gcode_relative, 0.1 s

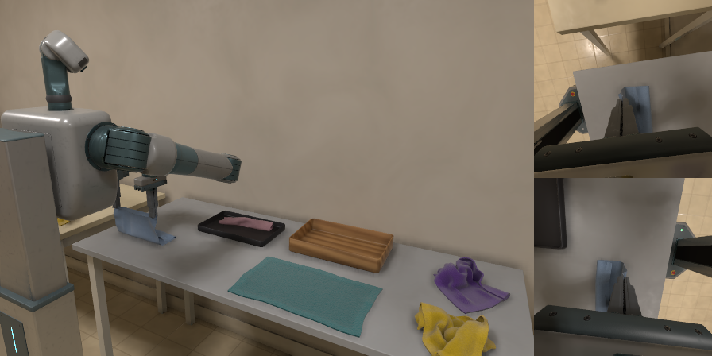R 434 61 942, 0 0 -100, -100 8 0, 2. L 440 285 941, 0 0 -100, 100 -1 0, 2. Base. Camera -642 -1046 1532, 85 45 -28, 47 -88 1

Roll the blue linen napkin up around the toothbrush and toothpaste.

T1 G91 G1 X12.0 Y0.0 Z0.3 A0.0 B0.0 C0.0 S0.0
T2 G91 G1 X12.1 Y-0.5 Z0.4 A0.0 B0.0 C0.0 S0.0
